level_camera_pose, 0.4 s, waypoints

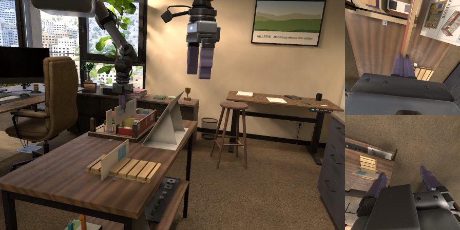R 70 64 705, 0 100 0, 22 0 -98, 94. L -241 320 1356, 0 100 0, 97 0 -25, 5. Base. Camera 544, 1 25 97, 100 -5 0
R517516426500600500522500402094 L440580589500600500597500475005 B500500500

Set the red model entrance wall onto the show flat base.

L424580624500600500597500475000
